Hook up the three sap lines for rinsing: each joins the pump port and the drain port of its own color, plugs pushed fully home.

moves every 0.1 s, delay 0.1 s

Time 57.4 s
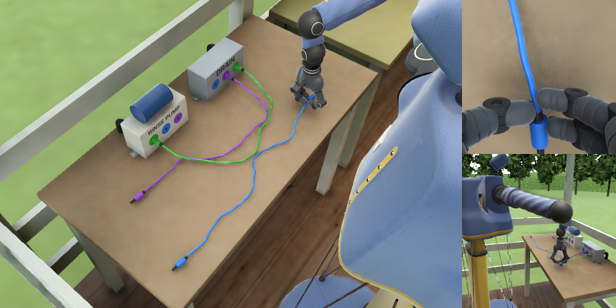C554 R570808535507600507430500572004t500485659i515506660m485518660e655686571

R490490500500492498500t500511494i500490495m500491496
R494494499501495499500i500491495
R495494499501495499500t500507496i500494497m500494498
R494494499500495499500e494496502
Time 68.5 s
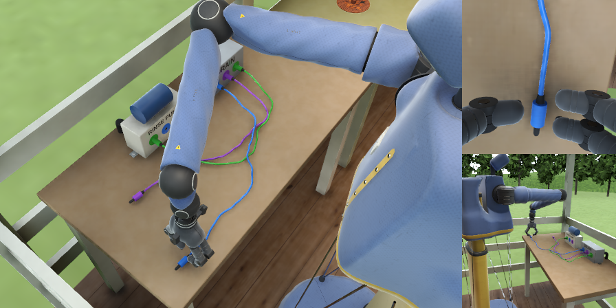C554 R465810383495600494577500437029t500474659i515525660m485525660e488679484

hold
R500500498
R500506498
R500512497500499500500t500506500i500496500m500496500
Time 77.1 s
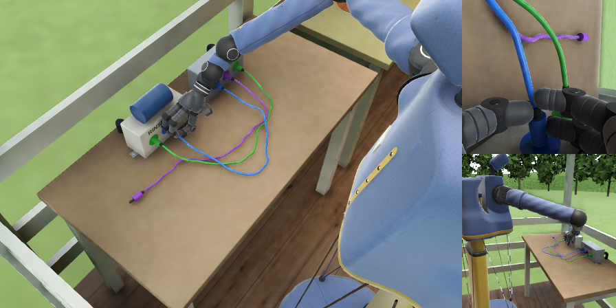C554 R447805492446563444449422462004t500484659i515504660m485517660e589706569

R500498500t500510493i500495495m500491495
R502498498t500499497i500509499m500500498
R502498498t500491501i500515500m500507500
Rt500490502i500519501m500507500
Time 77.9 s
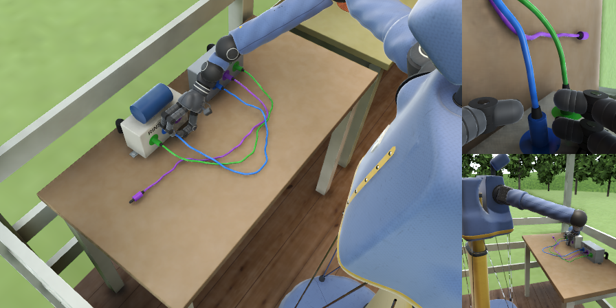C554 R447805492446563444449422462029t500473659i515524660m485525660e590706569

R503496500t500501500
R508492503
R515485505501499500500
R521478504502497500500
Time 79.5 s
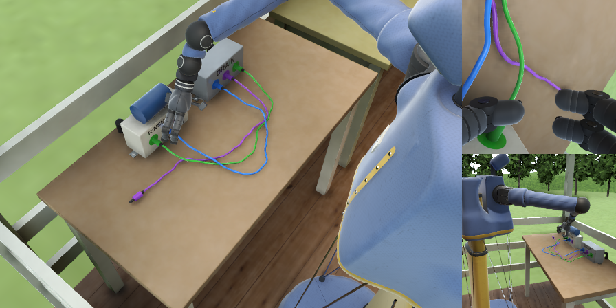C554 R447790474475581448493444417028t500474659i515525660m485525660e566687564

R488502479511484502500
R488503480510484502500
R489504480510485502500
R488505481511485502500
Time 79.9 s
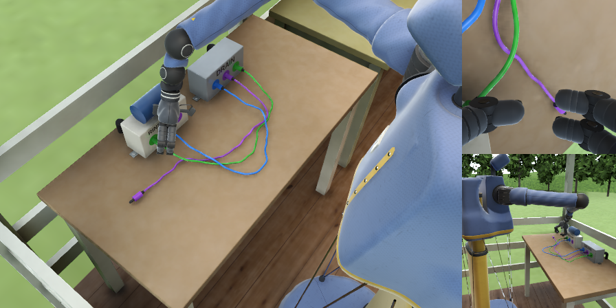C554 R442792466484588456516458411028t500474659i515525660m485525660e548682556

R488506481511485502500e460487474
R488508481510485502500e462486472
R488508481510485502500e463487470
R489508482511485502500e465492469
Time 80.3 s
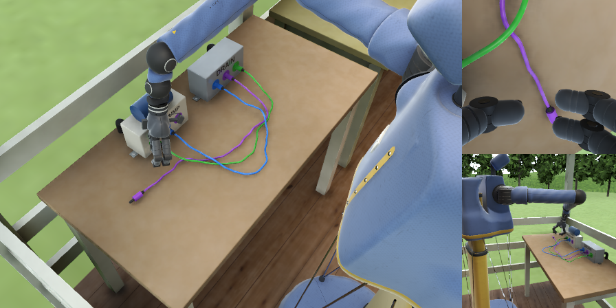C554 R437796458490594466538472412028t500474659i515525660m485525660e531676544

R489509482511485502500e466495467
R489509482511485502500e467492467
R489509482510484502500
R489510482510484502500
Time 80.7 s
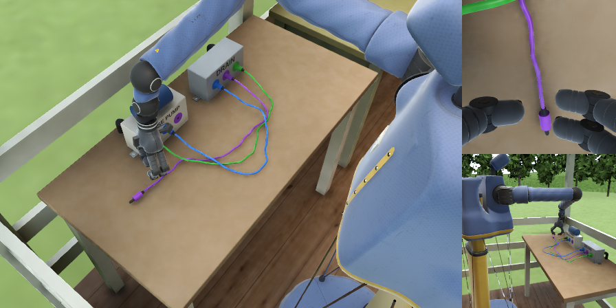C554 R432801451494598480559487420028t500474659i515525660m485525660e517672531

R489512482510486502500
R489513480509487502500
R489513481507491502500
R492512485504496501500
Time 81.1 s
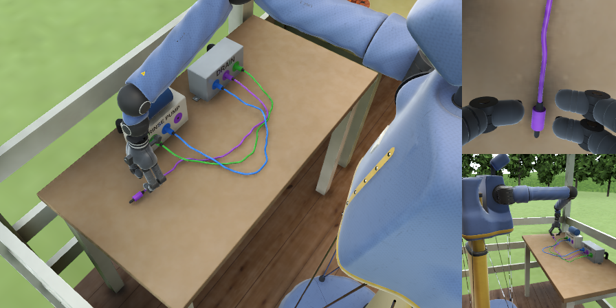C554 R426807443495599491575498433028t500474659i515525660m485525660e505670515

R496507490
R499502496
hold
hold
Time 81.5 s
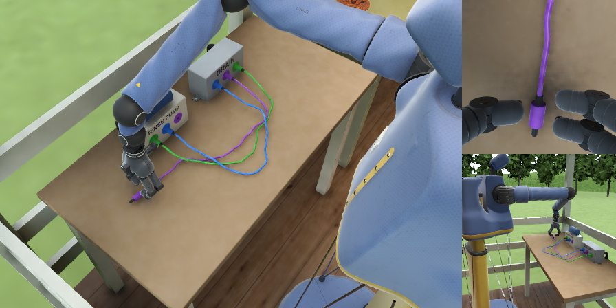C554 R424810441495600493576500435028t500474659i515525660m485525660e501672509

hold
R499506497
R497513496t500504500i500496500m500496500
R498516497t500505500m500495500e495511494
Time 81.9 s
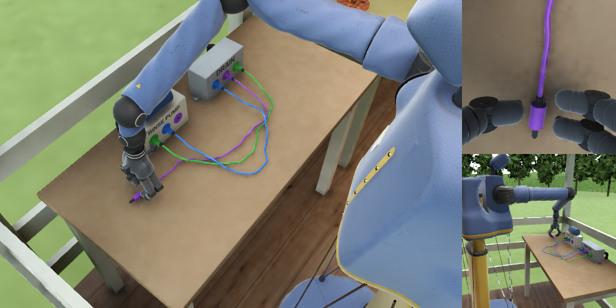C554 R424812440495600493576500435028t500474659i515525660m485525660e500673509

R499514499i500496500m500495500
R501511499t500503500i500496500m500495500
R501508499t500503500i500496500m500495500
Rt500503500i500496500m500495500
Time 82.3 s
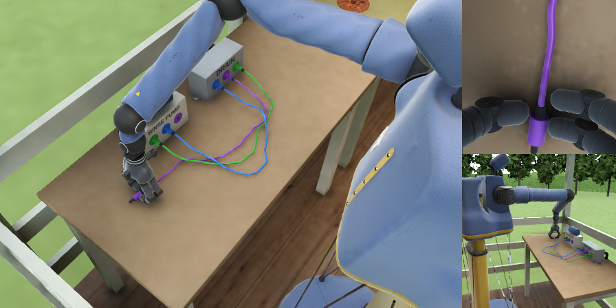C554 R423818440495600493576500435018t500479659i515520660m485519660e499677507

Rt500503500i500496501m500495500
R501501498t500498500i500496501m500501500
Ri500496501
Ri500496501
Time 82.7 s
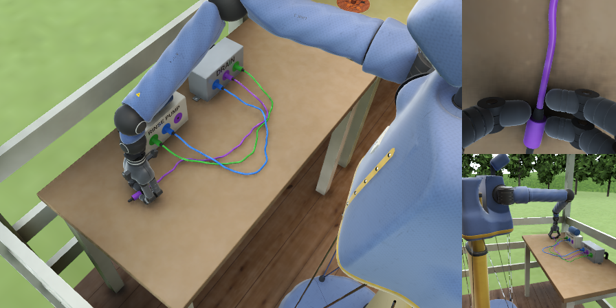C554 R423819440494600493576500435013t500480658i515515659m485517660e499677507

Ri500496501
Ri500496501
Ri500496501
Ri500496501
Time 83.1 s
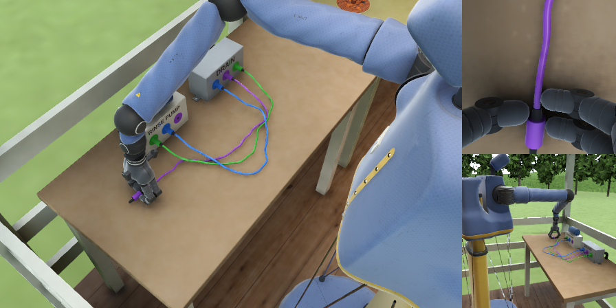C554 R423819440495600493576500435013t500479658i515511659m485518660e499677507

Ri500496501
Ri500496501
Ri500496501
Ri500496501
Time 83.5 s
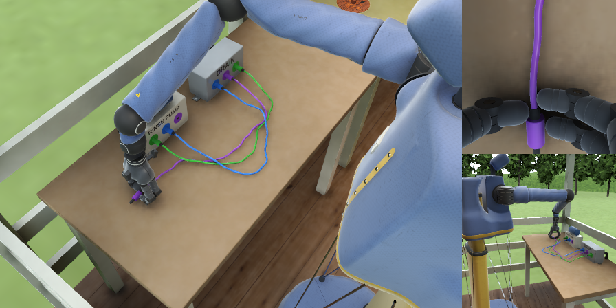C554 R423819440495600494576500435011t500479658i515507659m485518660e499677507

Rt500504499i500499500m500498499
Rt500510496i500496497m500493497
Rt500515493i500492495m500488495
R501500499t500516492i500489494m500487494
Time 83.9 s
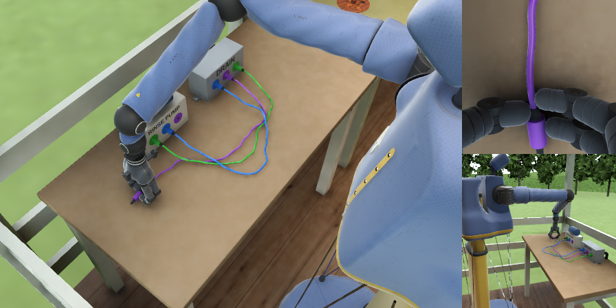C554 R423819440495600494576500435007t500482658i515505658m485517660e499677507

R501495500
R502489500m500487494
R504482502500501500500t500513493i500490495m500488494
R506478506499502500500t500510495i500493497m500490496
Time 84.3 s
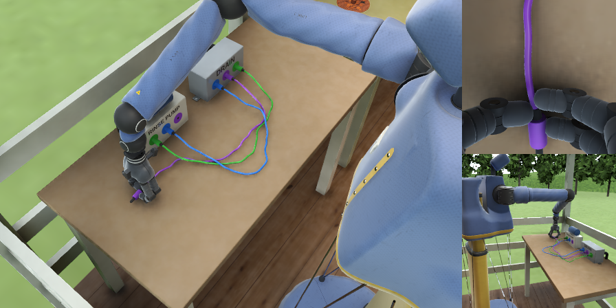C554 R424816440494600493576500435005t500483658i515504659m485516660e499676508

R509475511496507499500t500506497i500495498m500493497
R512475515492512498500t500507497
R513479516490514498500t500508496i500494497m500492497e526500535
R513484516490515498500t500510495i500493496m500490496
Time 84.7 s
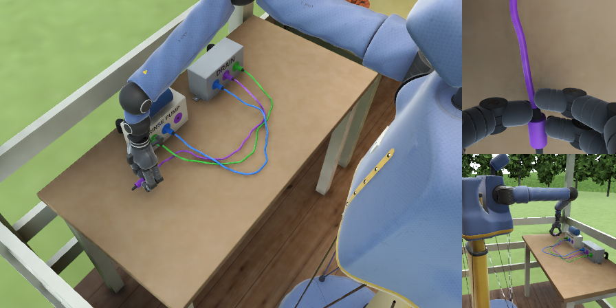C554 R428806446494599486566493425005t500483658i515505659m485516660e506672518

R513486515490515498500t500509495m500491496
R513487515490515498500t500508496i500494497
R513488515490515498500m500492496
R513489516490515498500
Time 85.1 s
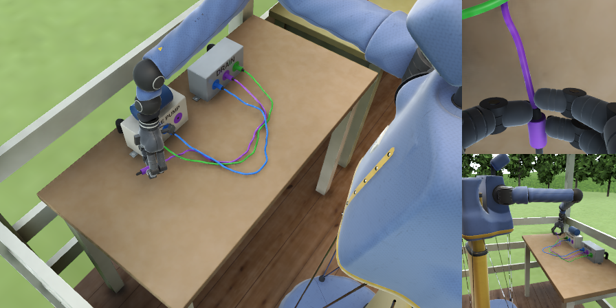C554 R433800453492596473547480414005t500483658i515504659m485516661e519674533

R515490517490515498500
R515490516490515498500
R514490516490515498500e534510526
R514492516490515498500
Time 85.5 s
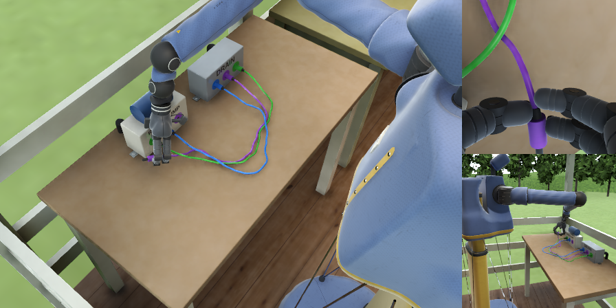C554 R439796460487591462526466410005t500483658i515504660m485516661e535679547

R515493517490515498500
R516494517490515498500
R516495517490515499500
R516496517490515499500m500492497
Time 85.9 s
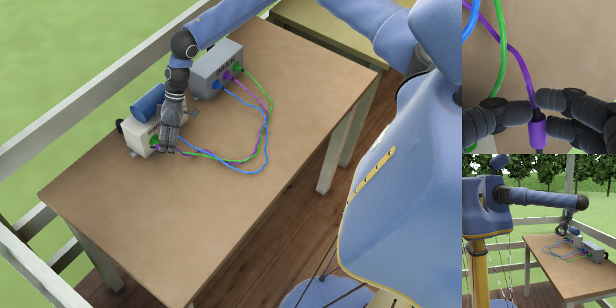C554 R445793468479585452504452412005t500483658i515505660m485516661e551684558

R517498517490515498500t500509495i500493496m500491496
R517499517490515498500t500509496
R516501516490515498500t500510495i500492496
R517502516490515498500t500509496i500494497e539512512
